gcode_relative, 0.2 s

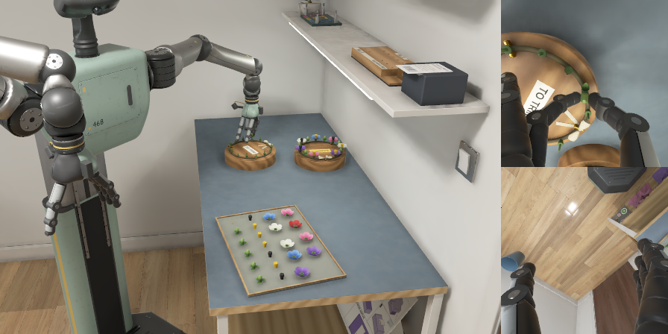R 420 -324 393, 0 0 -100, 0 100 0, 126, tips 0 -75 145, 23 74 147, 0 74 147, -23 74 147. L 3 822 85, -1 0 -100, -14 99 0, 7, tips 0 13 145, 23 -88 141, 0 -12 146, -23 -88 140. Base. Camera 1249 -820 944, -54 71 -45, 80 60 -1

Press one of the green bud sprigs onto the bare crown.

T2 G91 G1 X0.1 Y0.3 Z-1.7 A0.0 B0.0 C0.0 S0.0
